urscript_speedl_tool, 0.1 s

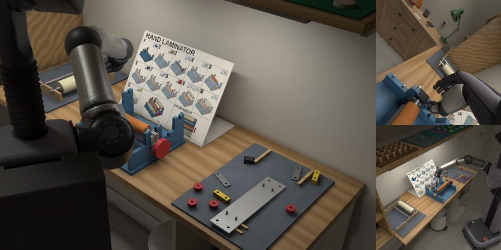R -271 759 1395, -2 100 -1, -73 -1 69, 30, tips 13 17 105, 18 58 105, 3 59 105, -10 60 102. Base. Camera 1779, 1 54 84, 100 -2 0

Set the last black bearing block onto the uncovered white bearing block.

speedl(in_tool([-0.103, -0.229, -0.009, -0.02, 0.00, 0.42]), a=5)
rq_move(168)
set_thumb([0.000, 0.000, 0.000])
set_index([0.000, 0.000, 0.000])
set_middle([0.000, 0.000, 0.000])
set_ring([0.000, 0.000, 0.000])
set_base([0.000, 0.000, 0.00])
